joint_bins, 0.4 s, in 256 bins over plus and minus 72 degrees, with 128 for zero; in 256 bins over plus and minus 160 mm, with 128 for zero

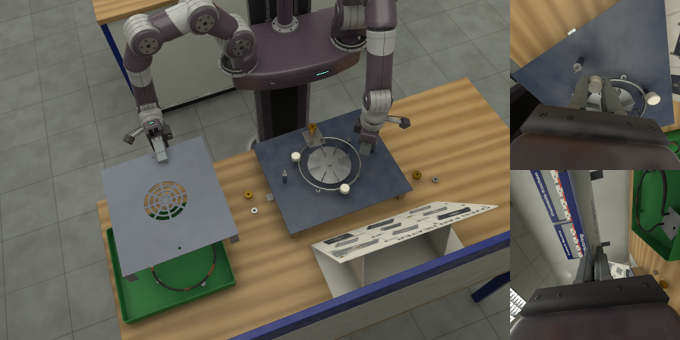R joints 76 36 44 94 -83 -92 -84, 357 -475 214, 99 12 6, 5 1 -100, 8. L joints -10 19 30 100 0 31 -112, 421 128 136, 1 0 -100, 85 -53 0, 27. Torso joints 741. Base. Camera 1088 -286 1277, -51 5 -86, 22 97 -7

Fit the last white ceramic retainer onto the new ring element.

128 128 128 128 128 128 128 0 118 111 131 146 128 124 138 0 128 128 128 128
